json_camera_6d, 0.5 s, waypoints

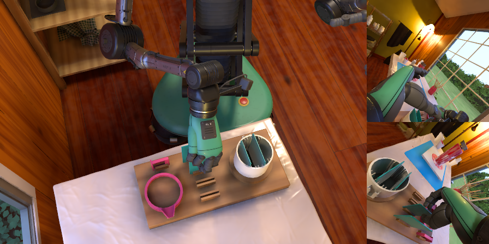R 43 83 896, -22 48 85, 28 87 -41, 19, tips 15 30 124, 23 64 125, 6 64 125, -10 40 66, -21 39 59. L 320 -152 701, -92 39 -1, -33 -76 57, 96, tips 15 12 123, 21 -106 124, 4 -106 125, -13 -107 122, -28 -104 102. Camera 1716, -3 -44 -90
{"right": {"position": [0.043, 0.083, 0.896], "rotation": [0.935, -0.143, 0.325, 0.276, 0.868, -0.413], "gripper": 0.019, "thumb": [0.015, 0.030, 0.124], "index": [0.023, 0.064, 0.125], "middle": [0.006, 0.064, 0.125], "ring": [-0.010, 0.040, 0.066], "little": [-0.021, 0.039, 0.059]}, "left": {"position": [0.320, -0.152, 0.701], "rotation": [-0.215, -0.523, -0.825, -0.330, -0.756, 0.565], "gripper": 0.096, "thumb": [0.015, 0.012, 0.123], "index": [0.021, -0.106, 0.124], "middle": [0.004, -0.106, 0.125], "ring": [-0.013, -0.107, 0.122], "little": [-0.028, -0.104, 0.102]}}

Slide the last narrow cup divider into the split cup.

{"right": {"position": [0.044, 0.083, 0.896], "rotation": [0.935, -0.143, 0.325, 0.277, 0.868, -0.413], "gripper": 0.005, "thumb": [0.015, 0.036, 0.124], "index": [0.023, 0.057, 0.125], "middle": [0.006, 0.055, 0.125], "ring": [-0.010, 0.040, 0.066], "little": [-0.021, 0.040, 0.059]}, "left": {"position": [0.320, -0.152, 0.701], "rotation": [-0.215, -0.523, -0.825, -0.330, -0.756, 0.566], "gripper": 0.096, "thumb": [0.015, 0.012, 0.123], "index": [0.021, -0.106, 0.124], "middle": [0.004, -0.106, 0.125], "ring": [-0.013, -0.107, 0.122], "little": [-0.028, -0.104, 0.102]}}
